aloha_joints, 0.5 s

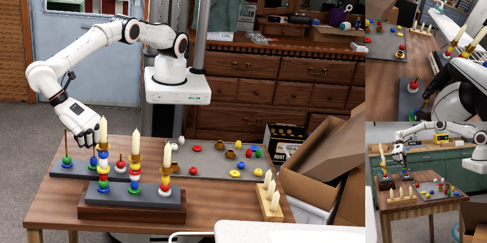R joints 40 64 44 2 109 -131, 642 -315 116, -18 16 -97, 59 81 2, 16, tips 22 40 176, 21 92 178, 10 63 90, -15 60 81, -32 59 73. Torso joints 536. Camera 1935 -219 874, -88 14 -45, 12 99 8
[0.699, 1.112, 0.762, 0.036, 1.906, -2.284, 0.12, 0.022, 0.040, 0.176, 0.021, 0.092, 0.178, 0.010, 0.063, 0.090, -0.015, 0.060, 0.081, -0.032, 0.059, 0.073, 0.536]

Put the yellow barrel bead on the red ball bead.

[0.616, 0.807, 1.231, 0.151, 1.702, -2.247, 0.16, 0.021, 0.037, 0.177, 0.021, 0.095, 0.178, 0.009, 0.063, 0.102, -0.015, 0.057, 0.092, -0.030, 0.057, 0.082, 0.536]
